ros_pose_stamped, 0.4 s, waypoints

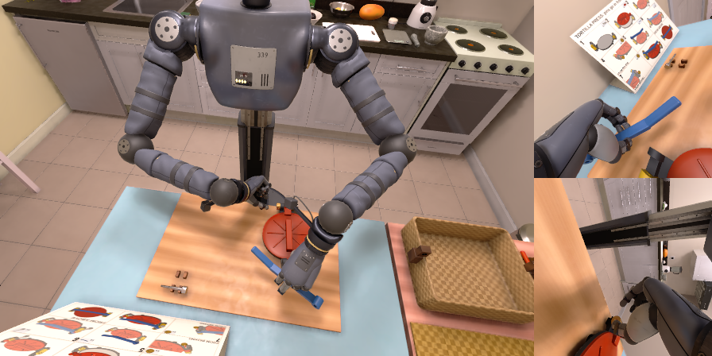R 330 63 65, 3 64 -76, -100 -5 -8, 15, tips 15 26 124, 15 68 125, 7 43 74, -10 41 66, -21 39 60. L 586 131 101, -4 -7 -100, -84 55 -1, 12, tips 15 -34 123, 24 -61 125, 7 -62 124, -10 -43 56, -22 -41 51. Camera 811 55 770, -64 1 -77, -5 100 5
right_pose: {position: {x: 0.3305, y: 0.0627, z: 0.0650}, orientation: {x: -0.689, y: 0.638, z: 0.220, w: 0.264}}
right_gripper: {position: 0.0150}
right_thumb: {thumb_x: 0.0150, thumb_y: 0.0258, thumb_z: 0.1240}
right_index: {index_x: 0.0153, index_y: 0.0684, index_z: 0.1254}
right_middle: {middle_x: 0.0066, middle_y: 0.0432, middle_z: 0.0742}
right_ring: {ring_x: -0.0096, ring_y: 0.0405, ring_z: 0.0656}
right_little: {little_x: -0.0212, little_y: 0.0386, little_z: 0.0595}
left_pose: {position: {x: 0.5857, y: 0.1311, z: 0.1014}, orientation: {x: 0.475, y: -0.879, z: 0.023, w: 0.037}}
left_gripper: {position: 0.0124}
left_thumb: {thumb_x: 0.0151, thumb_y: -0.0342, thumb_z: 0.1230}
left_index: {index_x: 0.0236, index_y: -0.0612, index_z: 0.1248}
left_middle: {middle_x: 0.0067, middle_y: -0.0620, middle_z: 0.1241}
left_ring: {ring_x: -0.0098, ring_y: -0.0428, ring_z: 0.0560}
left_little: {little_x: -0.0218, little_y: -0.0415, little_z: 0.0512}

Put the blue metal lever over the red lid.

right_pose: {position: {x: 0.3300, y: 0.0624, z: 0.0652}, orientation: {x: -0.689, y: 0.638, z: 0.219, w: 0.264}}
right_gripper: {position: 0.0153}
right_thumb: {thumb_x: 0.0144, thumb_y: 0.0255, thumb_z: 0.1240}
right_index: {index_x: 0.0152, index_y: 0.0682, index_z: 0.1254}
right_middle: {middle_x: 0.0066, middle_y: 0.0433, middle_z: 0.0744}
right_ring: {ring_x: -0.0096, ring_y: 0.0405, ring_z: 0.0657}
right_little: {little_x: -0.0205, little_y: 0.0388, little_z: 0.0588}
left_pose: {position: {x: 0.4881, y: 0.1390, z: 0.1309}, orientation: {x: 0.211, y: -0.976, z: 0.012, w: 0.046}}
left_gripper: {position: 0.0000}
left_thumb: {thumb_x: 0.0180, thumb_y: -0.0578, thumb_z: 0.1130}
left_index: {index_x: 0.0212, index_y: -0.0486, index_z: 0.1197}
left_middle: {middle_x: 0.0058, middle_y: -0.0504, middle_z: 0.1189}
left_ring: {ring_x: -0.0099, ring_y: -0.0430, ring_z: 0.0558}
left_little: {little_x: -0.0211, little_y: -0.0407, little_z: 0.0511}
